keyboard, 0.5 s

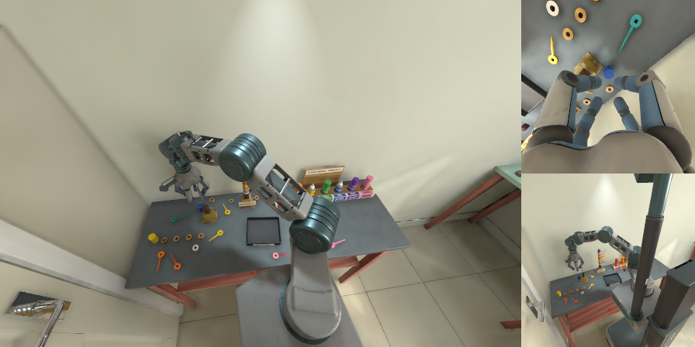R -287 651 481, 1 100 0, -13 0 99, 37, tips 0 -28 157, 28 0 157, 0 28 157, -28 0 158. Base. Camera 788, 0 73 68, 100 0 0

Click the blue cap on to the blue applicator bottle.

> f61 w1
